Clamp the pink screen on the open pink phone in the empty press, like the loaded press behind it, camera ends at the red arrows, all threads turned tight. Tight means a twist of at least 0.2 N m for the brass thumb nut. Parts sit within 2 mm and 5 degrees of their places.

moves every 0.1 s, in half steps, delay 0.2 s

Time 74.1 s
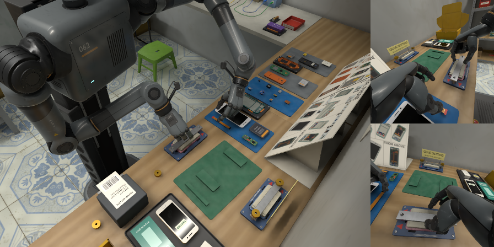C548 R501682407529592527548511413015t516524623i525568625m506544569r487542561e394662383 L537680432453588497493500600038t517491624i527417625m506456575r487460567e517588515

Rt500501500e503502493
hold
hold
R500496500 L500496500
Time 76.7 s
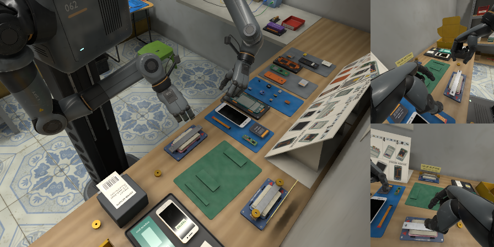C548 R501654407529592527548511413014t517525623i525569625m506543575r487541566e395634383 L537653432453588497493500600038t517491624i527417625m506456575r487460567e517561515

Rt500472496i503526496m500557534
Rm500542515
Rm500526501
Rm500512499
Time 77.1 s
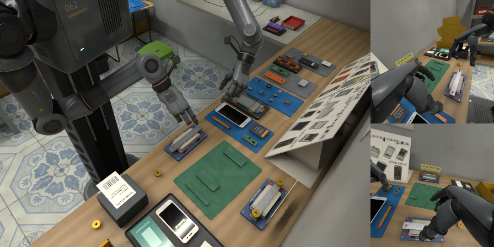C548 R501654407529592527548511413078t517495624i528600625m506580623r487541566e395634383 L537653432453588497493500600038t517491624i527417625m506456575r487460567e517561515

hold
hold
hold
hold
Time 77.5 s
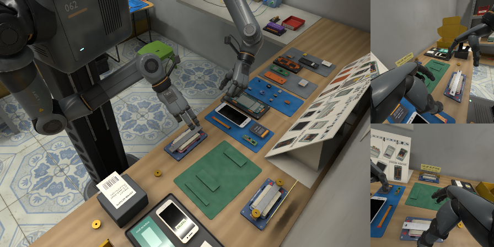C548 R501654407529592527548511413096t517488622i529606623m506607624r487541566e395634383 L537653432453588497493500600038t517491624i527417625m506456575r487460567e517561515

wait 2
R491502487498500501500t500510502i499492502m500497500
R480504470497498502500t500516502i499486502m500491500
R467508452495494503500t500518501i498484501m500488500e468498449
R456512436493492505500t500514500i499488500m500488500e459494436
R447514422492492506500t500513500i499489500m500488500e444490439
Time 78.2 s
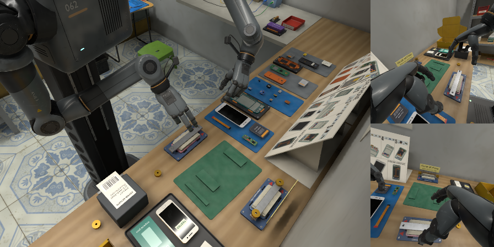C548 R499655404528593526548510413088t517496623i528598625m506603624r487541566e393634381 L537653432453588497493500600038t517491624i527417625m506456575r487460567e517561515

R444516417490492507500t500508500i499488500m500488500e435482443
R441516414489490505500t500507500m500488500e431474441
R441516414489490505500t500504500m500489500e429468442
R440518415490490507500t500503500i500499500m500499500e430462446
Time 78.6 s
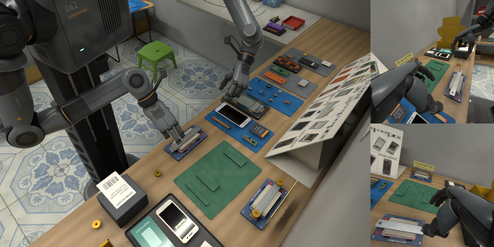C548 R488658388523595522553507416054t517513623i527581625m506587624r487541566e381632368 L537653432453588497493500600038t517491624i527417625m506456575r487460567e517561515

R440516415488492508500t501511499i500495499m500498499r500500498e431452448
R437514415488492508500t500499500i500499500m500499500r500499500e432444450
R435514419490490507500t500505499i500496499m500494499r500500499e431438452
R432514421490490507500t499496501i500502501m500497501r500500501e429430456
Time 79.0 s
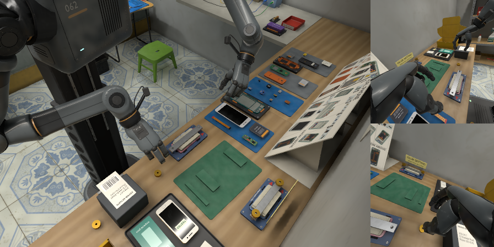C548 R475662370517597516559503419042t517519623i526576625m506580624r487541566e366624356 L537653432453588497493500600038t517491624i527417625m506456575r487460567e517561515

R429510425490492507500i500502500e432420461
R424510428490492507500e436412466
R421510430489492505500e438406472
R421508433489492505500
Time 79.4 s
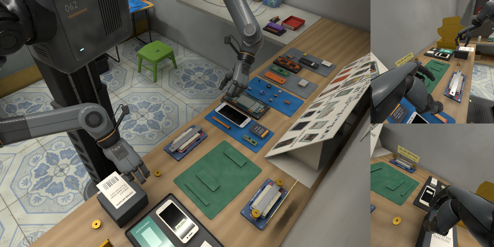C548 R461664352511599510565500424040t517519624i526575625m506576625r487540566e351608346 L537653432453588497493500600038t517491624i527417625m506456575r487460567e517561515

R419506434492492506500
R417508435492492506500
R421512440492492506500
R433528451492492506500e478448507
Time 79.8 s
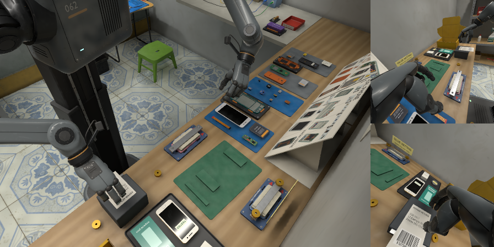C548 R443666337507600503569498428042t516518624i526576624m506576625r487540566e339587341 L537653432453588497493500600038t517491624i527417625m506456575r487460567e517561515

R447544466493496505500e487490516
R467558484e491526523
R484562498498500501500e500548524
R495550503e502542521
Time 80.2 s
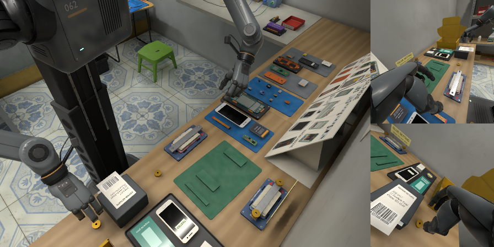C548 R429672327503600498573497432042t516518624i526576624m506576625r487540566e334576343 L537653432453588497493500600038t517491624i527417625m506456575r487460567e517561515

R497534502e503530515
R497518502e500514507
hold
R500500500
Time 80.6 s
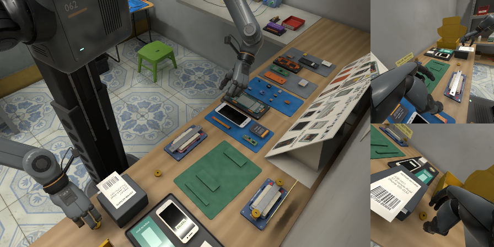C548 R427683326503600498573497432042t516518624i526576624m506576625r487540566e334584347 L537653432453588497493500600038t517491624i527417625m506456575r487460567e517561515

hold
R502502499
R504512499
R508524497
